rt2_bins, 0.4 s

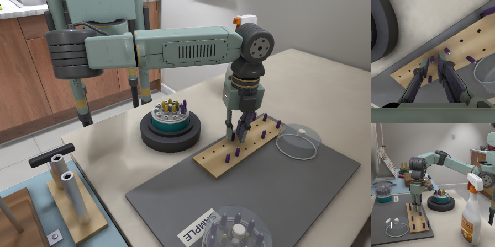R 658 243 50, 0 0 -100, 27 96 0, 20. Base. Camera 1065 -94 456, -73 34 -60, 40 92 2

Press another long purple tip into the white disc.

0 128 127 128 130 128 128 254 128 128 128
